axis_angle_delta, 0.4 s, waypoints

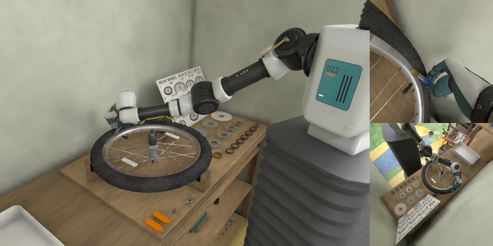R 386 -749 914, -43 -36 -82, 64 -77 0, 8, tips 16 33 124, 24 56 125, 7 57 125, -10 43 56, -22 42 51. Base. Camera 706 316 1477, -48 -75 -45, -85 52 4

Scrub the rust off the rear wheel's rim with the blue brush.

position: -6.9 -1.7 0.0; rotation: -0.02 0.03 -1.00 18.0; gripper: 0.0; thumb: 0.3 2.3 -0.8; index: -0.3 -1.1 -0.4; middle: -0.1 -1.1 -0.6; ring: 0.0 0.0 0.0; little: 0.1 -0.1 0.1
base: 0.0 0.0 0.0
